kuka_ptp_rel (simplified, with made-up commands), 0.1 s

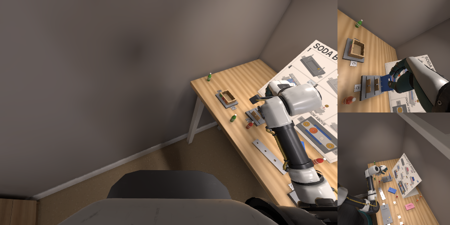R joints -1 40 124 7 -79 23, 443 -422 135, 13 -33 -93, 97 -15 19, 14, tips 15 32 125, 24 62 125, 6 61 125, -10 40 67, -21 39 60. Torso joints 425. Base. Camera 63 -4 615, 55 1 -84, 1 -100 0

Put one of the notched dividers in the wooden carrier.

PTP_REL {A1 0.08, A2 -0.14, A3 -0.01, A4 0.44, A5 -0.84, A6 0.21}
GRIP(13.6)
